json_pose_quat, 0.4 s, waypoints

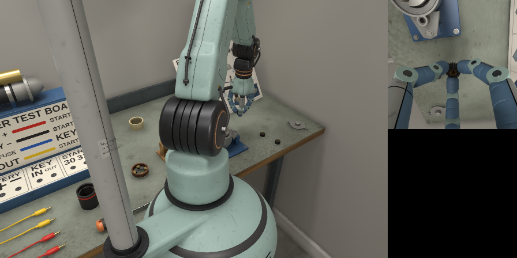R 258 -394 121, 0 -1 -100, 78 -62 1, 14, tips 0 -14 146, 13 8 146, -13 8 146. Base. Camera -446 292 744, 67 -45 -59, -56 -83 -1
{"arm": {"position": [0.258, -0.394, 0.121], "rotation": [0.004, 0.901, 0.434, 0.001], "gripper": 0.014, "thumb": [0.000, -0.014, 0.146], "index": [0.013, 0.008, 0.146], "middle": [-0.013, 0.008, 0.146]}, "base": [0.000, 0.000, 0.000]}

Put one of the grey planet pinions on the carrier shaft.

{"arm": {"position": [0.247, -0.323, 0.146], "rotation": [0.000, 0.948, 0.318, 0.002], "gripper": 0.000, "thumb": [0.000, -0.006, 0.143], "index": [0.003, 0.002, 0.141], "middle": [-0.004, 0.002, 0.141]}}
